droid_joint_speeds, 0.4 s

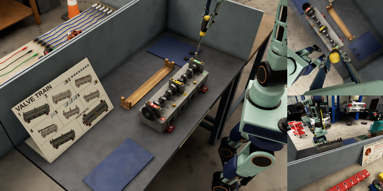R joints 63 5 20 99 11 78 83, 361 -238 383, 13 18 -97, 78 -62 -1, 31. Torso joints 435. Base. Camera 227 1024 1140, 24 -65 -72, -94 -34 0

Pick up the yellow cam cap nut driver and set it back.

[0.36, 0.31, 0.03, 0.12, -0.02, -0.34, -0.31, 0.84, 0.001, 0.000, 0.000, 0.000]
